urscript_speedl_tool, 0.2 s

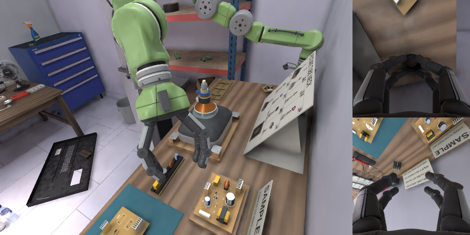R -30 268 218, 16 85 -51, 96 0 29, 60, tips 18 -38 147, 18 38 147, -18 38 147, -18 -38 147. L 547 529 820, -1 100 0, 76 1 65, 18, tips 19 16 146, 18 -18 146, -18 -17 146, -18 19 146. Base. Camera 557, -8 59 80, 99 13 0

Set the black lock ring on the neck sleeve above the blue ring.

speedl(in_tool([0.000, 0.000, 0.000, 0.00, 0.00, 0.00]), a=5) # right
rq_move(135) # right
set_thumb([0.000, 0.000, 0.000]) # right
set_index([0.000, 0.000, 0.000]) # right
set_middle([0.000, 0.000, 0.000]) # right
set_ring([0.000, 0.000, 0.000]) # right
speedl(in_tool([0.020, 0.012, -0.122, 0.00, 0.00, 0.00]), a=5) # left
rq_move(249) # left
set_thumb([0.000, 0.000, 0.000]) # left
set_index([0.000, 0.000, 0.000]) # left
set_middle([0.000, 0.000, 0.000]) # left
set_ring([0.000, 0.000, 0.000]) # left
set_base([0.000, 0.000, 0.00])
